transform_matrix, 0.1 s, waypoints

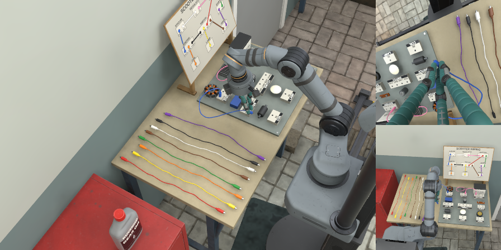R 460 -151 129, -22 -5 -97, -37 93 4, 10. Base. Camera 2 911 1653, 34 -46 -82, -85 -52 -6
matrix: -0.902 -0.373 -0.218 0.460 -0.371 0.927 -0.049 -0.151 0.220 0.037 -0.975 0.129; gripper: 0.010
base: 0.000 0.000 0.000

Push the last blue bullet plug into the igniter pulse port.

matrix: -0.912 -0.399 -0.096 0.469 -0.408 0.907 0.105 -0.167 0.045 0.135 -0.990 0.143; gripper: 0.007
base: 0.000 -0.001 0.000
